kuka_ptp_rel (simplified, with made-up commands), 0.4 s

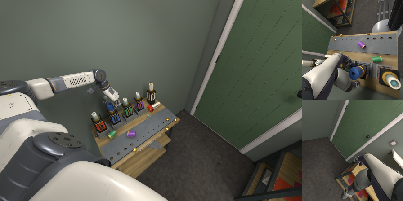R joints -2 142 -33 122 -32 7 163, 427 -456 392, 0 0 -100, 100 0 0, 96, tips 15 -12 123, 21 106 124, 4 106 125, -13 107 122, -28 104 102. L joints 29 87 -43 89 102 -71 -72, 403 550 231, -14 35 -93, -34 86 38, 48, tips 15 -15 124, 24 -78 126, 6 -78 125, -10 -40 66, -21 -39 59. Torso joints 850. Base. Head 32 44. Camera 120 44 765, 61 38 -69, 53 -85 0

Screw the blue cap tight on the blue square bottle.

L: PTP_REL {A1 -3.12, A2 4.95, A3 -1.56, A4 4.55, A5 -7.16, A6 12.67, A7 51.90}
L: GRIP(48.0)
